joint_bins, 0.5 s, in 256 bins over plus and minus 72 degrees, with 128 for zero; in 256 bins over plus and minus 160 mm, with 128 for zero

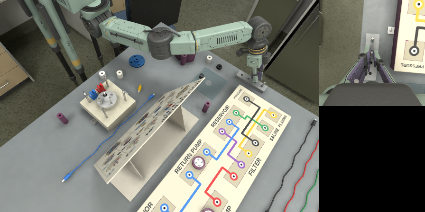R joints 1 103 -90 52 -97 81 -134, 926 295 50, 40 4 -91, 9 -100 0, 7. Torso joints 601. Base. Camera 938 -418 783, -29 37 -88, 75 66 3

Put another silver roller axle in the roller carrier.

127 131 129 125 129 130 126 0 128 128 128 128
